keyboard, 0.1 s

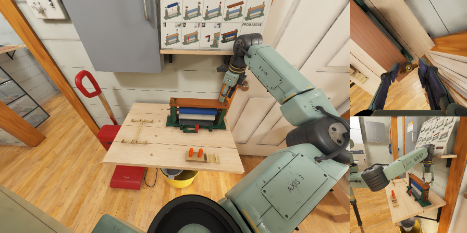R 263 346 520, 1 99 14, 71 -11 70, 47. Base. Head 21 43. Camera 539, 0 69 73, 100 0 0

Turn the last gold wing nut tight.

> q12 l2
